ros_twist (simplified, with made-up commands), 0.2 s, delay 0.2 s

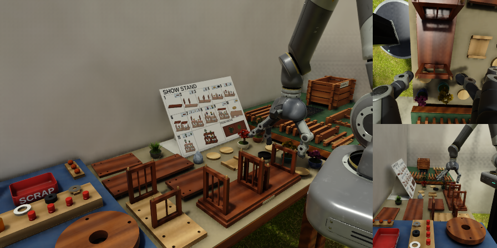R 342 -246 118, 1 0 -100, 97 -22 1, 102, tips 0 -64 176, 30 121 160, 0 62 178, -30 125 157. Base. Camera 61 625 524, 60 -72 -35, -78 -63 -3

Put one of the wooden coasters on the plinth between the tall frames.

twist: {linear: {x: 0.001, y: 0.000, z: 0.036}, angular: {x: 0.00, y: 0.00, z: 0.00}}
gripper: {position: 0.103}
thumb: {thumb_x: 0.000, thumb_y: 0.000, thumb_z: 0.000}
index: {index_x: 0.000, index_y: 0.000, index_z: 0.000}
middle: {middle_x: 0.000, middle_y: 0.000, middle_z: 0.000}
ring: {ring_x: 0.000, ring_y: 0.000, ring_z: 0.000}
cmd_vel: {linear: {x: 0.000, y: 0.000}, angular: {z: 0.00}}
